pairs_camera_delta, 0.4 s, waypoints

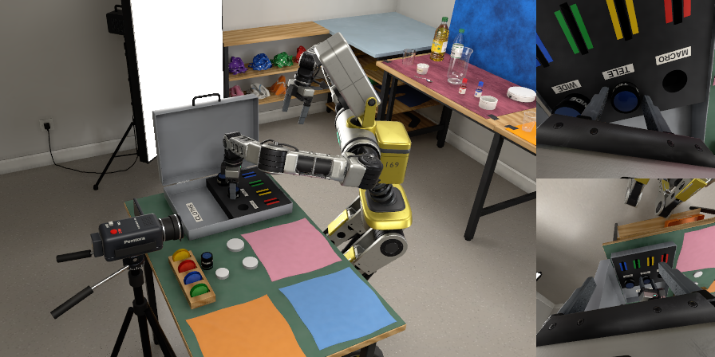R 94 -242 1950, -25 88 41, 47 48 -74, 110. L -126 46 1906, -3 84 54, -5 54 -84, 58. Base. Camera 1130, 3 -84 -54

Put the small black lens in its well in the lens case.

L: position x=+0 y=-20 z=-14 rotation rx=+0.1 ry=-0.1 rz=-0.1 | base forward=+0 left=+0 turn_left=+0.0
